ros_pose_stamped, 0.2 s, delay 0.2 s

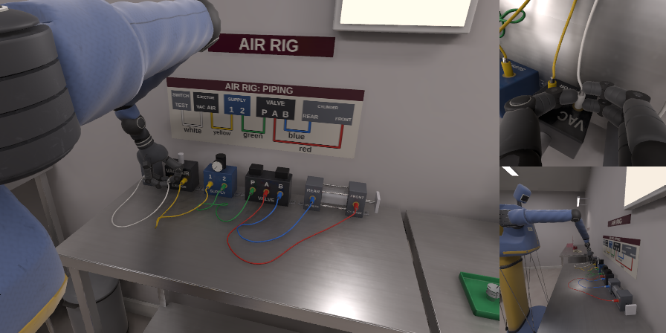R 853 37 40, 24 -28 -93, -15 93 -32, 4, tips 0 -18 158, 15 8 160, -15 9 160. Base. Camera -143 -530 636, 88 23 -43, 25 -97 1
pose: {position: {x: 0.8533, y: 0.0367, z: 0.0404}, orientation: {x: -0.096, y: 0.977, z: -0.155, w: 0.109}}
gripper: {position: 0.0043}
thumb: {thumb_x: 0.0000, thumb_y: -0.0182, thumb_z: 0.1576}
index: {index_x: 0.0152, index_y: 0.0079, index_z: 0.1601}
middle: {middle_x: -0.0152, middle_y: 0.0093, middle_z: 0.1595}
base: {forward: 0.0000, left: 0.0000, turn_left: 0.000}

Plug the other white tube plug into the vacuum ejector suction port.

pose: {position: {x: 0.8520, y: 0.0357, z: 0.0394}, orientation: {x: -0.097, y: 0.977, z: -0.155, w: 0.106}}
gripper: {position: 0.0000}
thumb: {thumb_x: 0.0000, thumb_y: -0.0020, thumb_z: 0.1490}
index: {index_x: 0.0152, index_y: -0.0069, index_z: 0.1517}
middle: {middle_x: -0.0152, middle_y: -0.0035, middle_z: 0.1522}
base: {forward: 0.0003, left: 0.0000, turn_left: 0.000}
